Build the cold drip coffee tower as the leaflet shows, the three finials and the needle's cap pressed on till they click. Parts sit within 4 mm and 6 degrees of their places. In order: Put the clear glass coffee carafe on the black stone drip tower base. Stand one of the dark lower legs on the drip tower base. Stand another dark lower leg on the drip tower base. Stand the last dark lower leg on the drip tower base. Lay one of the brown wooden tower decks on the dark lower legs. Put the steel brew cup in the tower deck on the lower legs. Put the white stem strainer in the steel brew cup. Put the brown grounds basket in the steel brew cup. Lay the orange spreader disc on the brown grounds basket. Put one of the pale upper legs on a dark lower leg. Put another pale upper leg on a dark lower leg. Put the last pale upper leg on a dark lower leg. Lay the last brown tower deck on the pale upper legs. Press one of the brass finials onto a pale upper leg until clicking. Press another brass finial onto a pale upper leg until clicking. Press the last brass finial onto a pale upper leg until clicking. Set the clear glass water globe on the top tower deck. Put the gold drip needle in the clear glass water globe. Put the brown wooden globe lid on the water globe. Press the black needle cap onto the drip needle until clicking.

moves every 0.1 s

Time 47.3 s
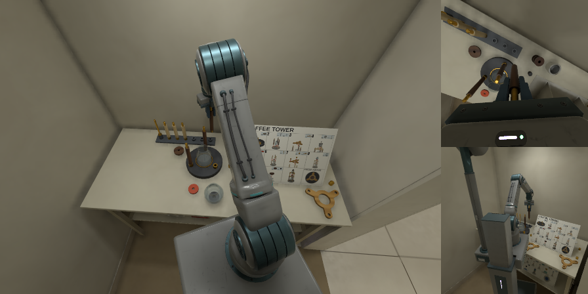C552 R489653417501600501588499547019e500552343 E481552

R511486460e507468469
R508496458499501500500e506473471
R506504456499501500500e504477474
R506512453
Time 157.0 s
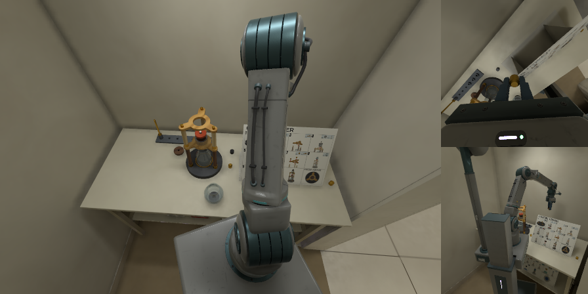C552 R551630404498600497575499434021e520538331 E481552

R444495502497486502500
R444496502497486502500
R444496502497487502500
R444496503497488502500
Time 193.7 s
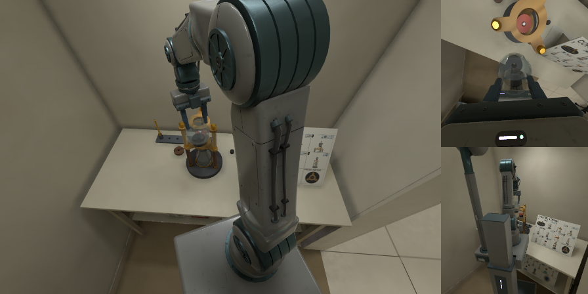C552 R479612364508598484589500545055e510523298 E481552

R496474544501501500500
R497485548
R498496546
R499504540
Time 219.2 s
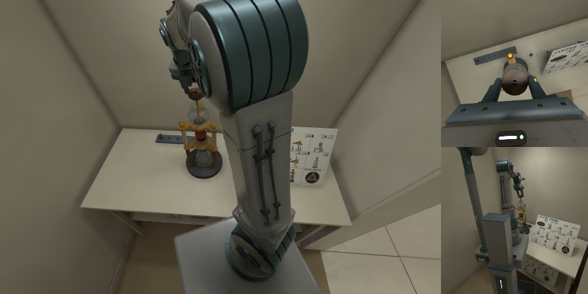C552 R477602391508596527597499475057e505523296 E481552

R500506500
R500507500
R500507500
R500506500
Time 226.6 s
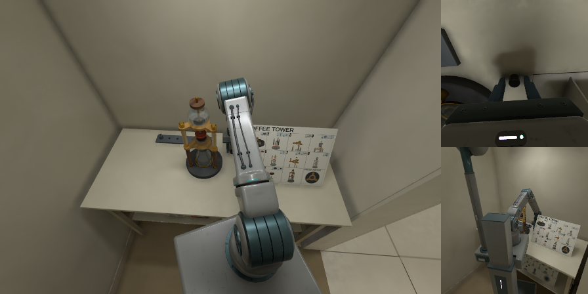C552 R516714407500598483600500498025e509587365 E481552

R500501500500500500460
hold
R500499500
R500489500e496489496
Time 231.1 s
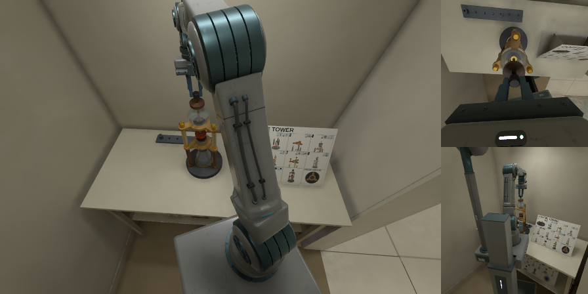C552 R477604390502598483600500509023e501532317 E481552

R500506500
R500506500
R500506500
R500506500
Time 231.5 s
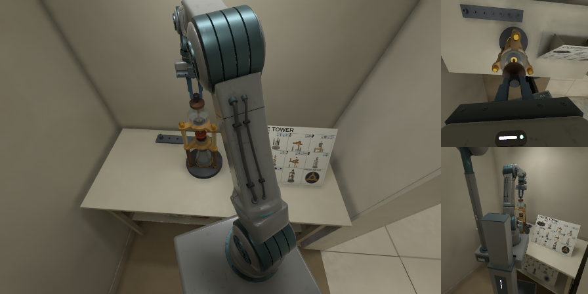C552 R477606390502599483600500509023e501532317 E481552

R501507500
R501507500
R500507500
R500510500
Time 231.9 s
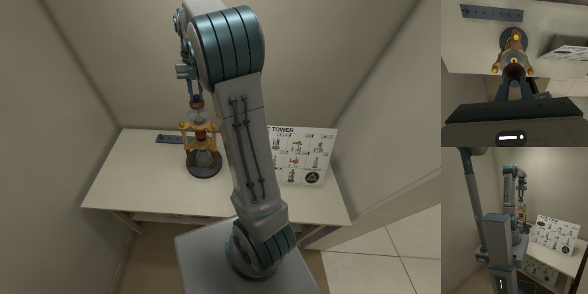C552 R477607390502599483600500509023e501532318 E481552

R500511500
R500513500
R500502501
hold
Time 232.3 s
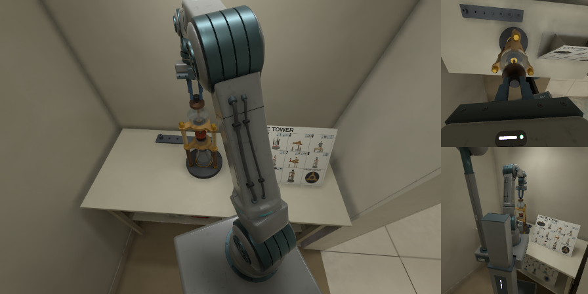C552 R477607390502599483600500510023e501532318 E481552

R500501500
hold
hold
hold
R500501500500500500540
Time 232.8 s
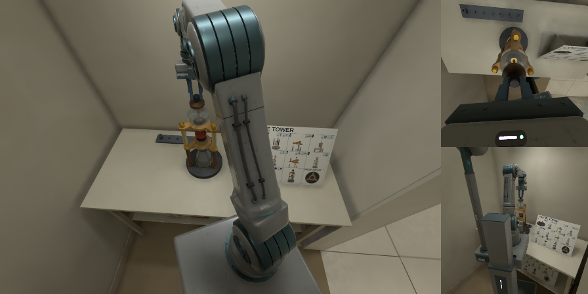C552 R477607390502599483600500509023e501532317 E481552

R501501499500500500540
R501501499500500500540
R500501500500500500540
R500501501500500500540
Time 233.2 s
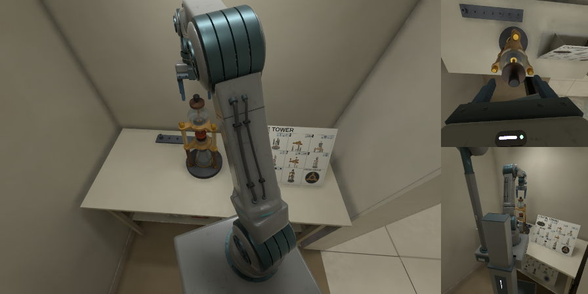C552 R477607390502599483600500509098e501532317 E481552

R500501500500500500512
hold
hold
R500498500
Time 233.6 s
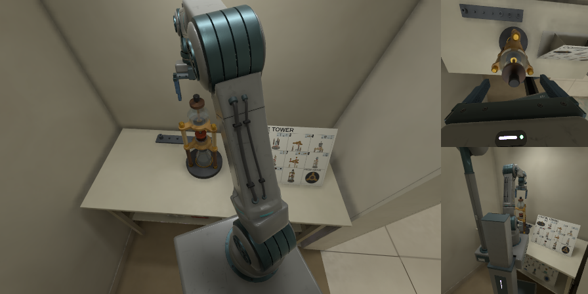C552 R477607390502599483600500509110e501532317 E481552

R501491500
R507484499501501500500
R516479496503503501500
R527478494506507501500
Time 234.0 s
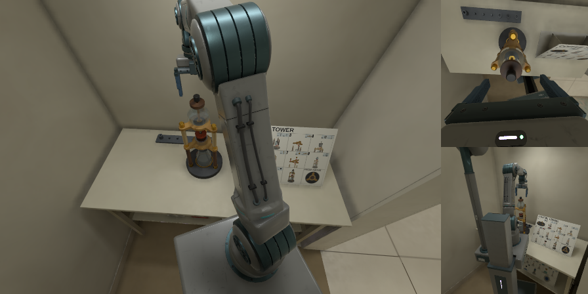C552 R480601389501599485600500508110e503530314 E481552

R538478491510510500500
R545482490512512499500
R549490490512513499500
R551498492512513499500
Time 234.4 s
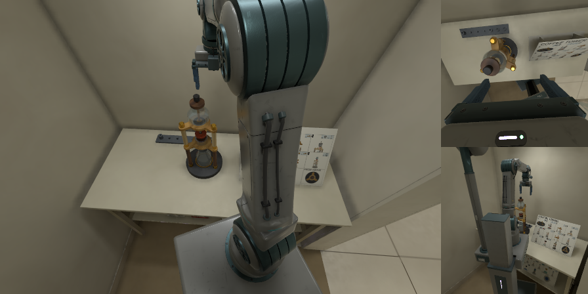C552 R498593386500600500600500491110e513523300 E481552

R552504493512513498500
R550507493511512498500
R544508493509510498500
R536508494506507498500
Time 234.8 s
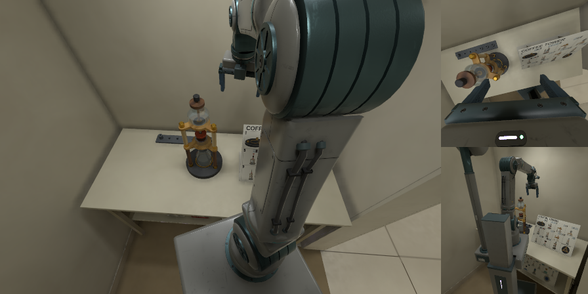C552 R518595383504599516597500475110e521520287 E481552

R526507496503504498500
R517505497502502499500
R508503499
hold
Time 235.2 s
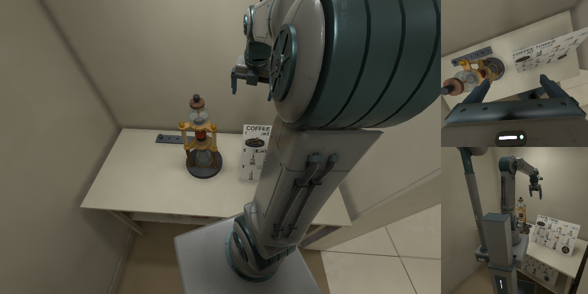C552 R526597381506598519596500471110e523520284 E481552

hold
hold
hold
hold
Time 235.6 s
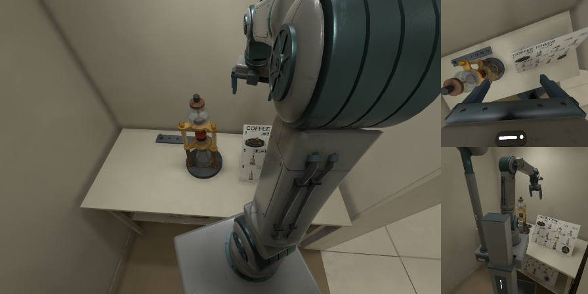C552 R526597381506598519596500471110e523520284 E481552

hold
hold
hold
hold
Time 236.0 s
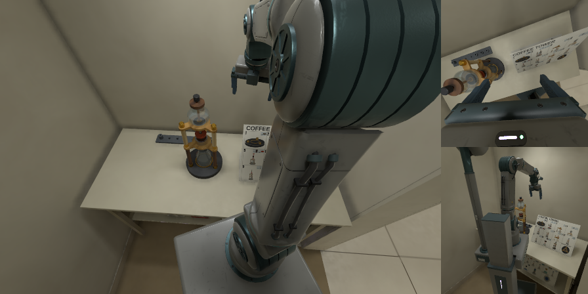C552 R526597381506598519596500471110e523520284 E481552

done
